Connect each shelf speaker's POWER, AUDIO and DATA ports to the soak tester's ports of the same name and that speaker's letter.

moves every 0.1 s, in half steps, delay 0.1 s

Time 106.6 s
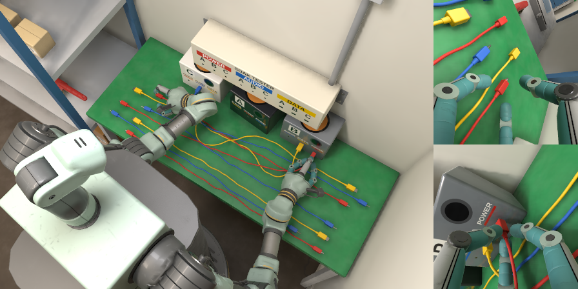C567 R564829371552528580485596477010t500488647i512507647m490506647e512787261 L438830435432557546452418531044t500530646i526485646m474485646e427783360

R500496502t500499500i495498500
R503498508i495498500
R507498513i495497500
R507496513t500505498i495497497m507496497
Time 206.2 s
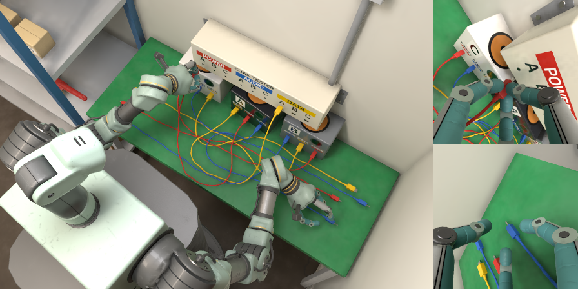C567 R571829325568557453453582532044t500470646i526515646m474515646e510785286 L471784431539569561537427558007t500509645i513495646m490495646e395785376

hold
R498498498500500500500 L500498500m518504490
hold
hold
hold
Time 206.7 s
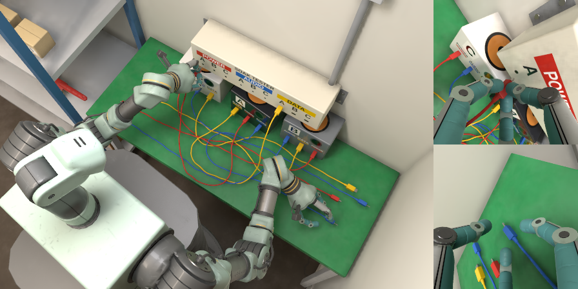C567 R571829325567557453453582533044t500470646i526515646m474515646e510785287 L472785432539569561537427558007t500509645i513495646m490495646e395784377

L499498506502498500500
L501498510
L503498514
L505498515i481502491
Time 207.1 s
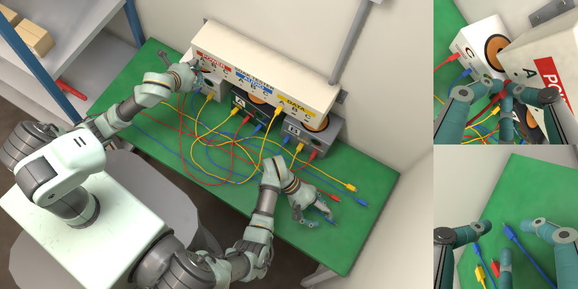C567 R571829325567557453453582533044t500470646i526515646m474515646e510785287 L472785433539568562537427557007t500509645i513495646m490495646e395784378

L505498513
L505498509e510498503
L504498504
hold
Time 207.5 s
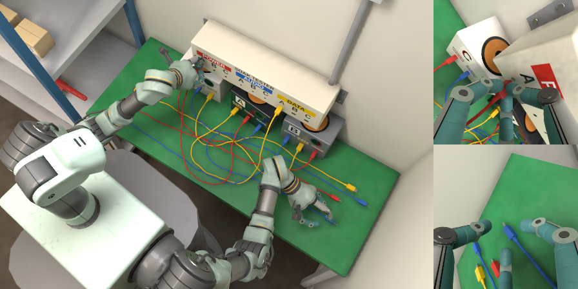C567 R571829325567557453453582533044t500470646i526515646m474515646e510785287 L473785435539568562537427557007t500508645i513495646m489495646e395783379

hold
hold
hold
L500496502t500494497i474507484m526508483
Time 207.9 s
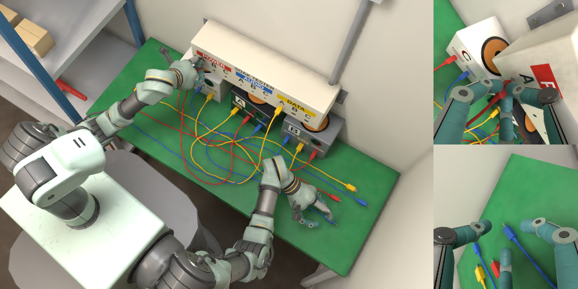C567 R571829325567557453453582533044t500470646i526515646m474515646e510785287 L474785435539568562537427557007t500508645i513495646m489495646e396784378

L502496504498500500500t500491495i470509480m529511479
L501496506496502502500i470509479m530511478
L503496508m528510480
Li471508481
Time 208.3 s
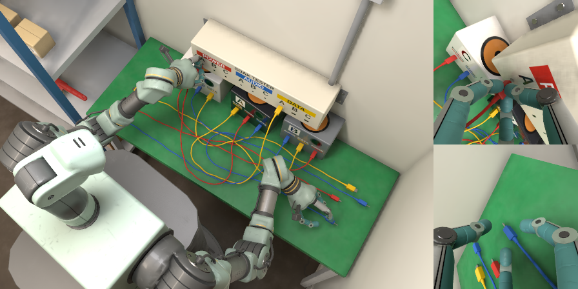C567 R571829325567557453453582533044t500470646i526515646m474515646e510785287 L474785436539570560538428558005t500506644i512495646m490495645e397783379

L503498508t500494497m528509480
L503498508
L503498508
L505498509t500495498
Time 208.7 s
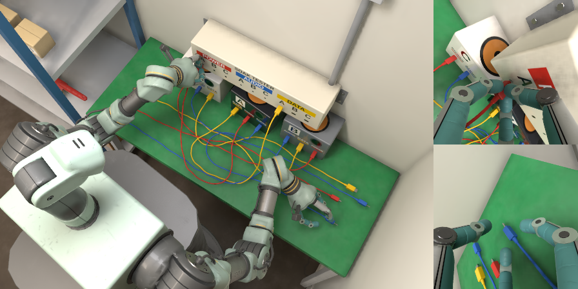C567 R571829325567557453453582533044t500470646i526515646m474515646e510785287 L474784436539570560538428559005t500506643i512495646m490494645e397783380

L505500509m529510480
hold
Li471509480
L503500508t500496498m529510480
Li470509480
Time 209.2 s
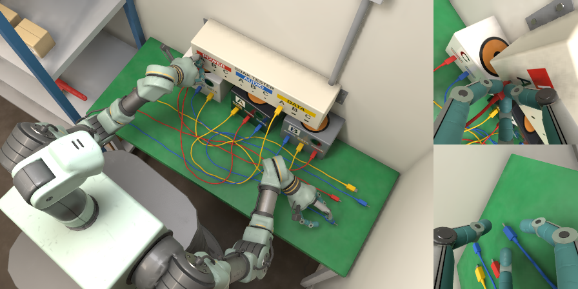C567 R571829325567557453453582533044t500470646i526515646m474515646e510785287 L474784436539570560538428559005t500505644i512494646m490494645e397782380

Lt500497498
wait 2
L498498498t500499499i484506491m516506491
L496496496t500500501i499500500m501500500
Lt500501500i501499500m499499500
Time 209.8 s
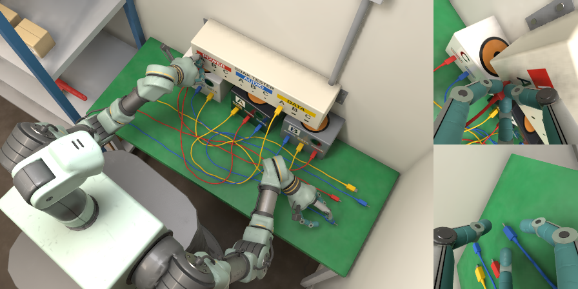C567 R571829325567557453453582533044t500470646i526515646m474515646e510785287 L474785436539570560538429559006t500506644i513495646m490494645e397783380

Lt500502500i502498500m498498500
Lt500504500i502498500m498498500
L496496496t500508501i504497500m496498500
L491498489509500495500t500509502i503497500m495498500
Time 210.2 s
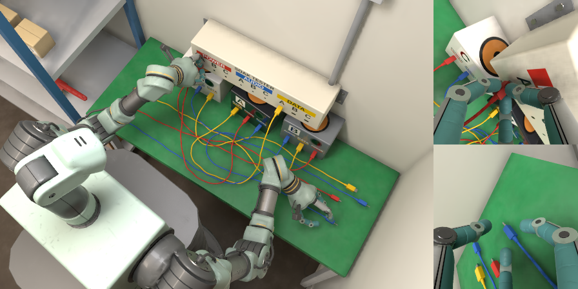C567 R571830325567557452453582533044t500470646i526515646m474515646e510785287 L474784436539570560538428559011t500508644i515493646m487492646e397783380

L488502483519500488500t500508502i501499500m497499500
L486506481528500483500
L486508483532500479500t500503501i499500500m500500501
L488508483534500477500
